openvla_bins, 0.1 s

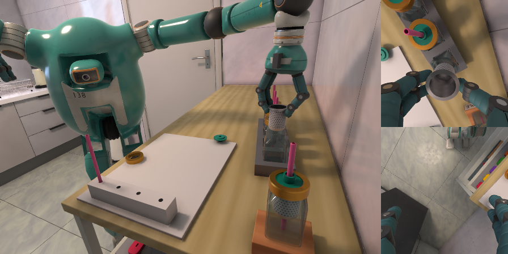R -502 -111 467, 8 92 38, 96 -17 20, 126, tips 0 -75 146, 12 74 147, -12 74 147. L 218 -46 504, 5 91 42, 62 30 -73, 32, tips 0 24 145, 12 -25 147, -12 -25 147. Base. Camera 337, -8 -92 -38

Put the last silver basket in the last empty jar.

128 128 128 128 128 128 255 128 128 128 128 128 128 128 128 128 128 129 129 129 128 128 35 128 128 128 128 128 128 128 128 128 128 128 128
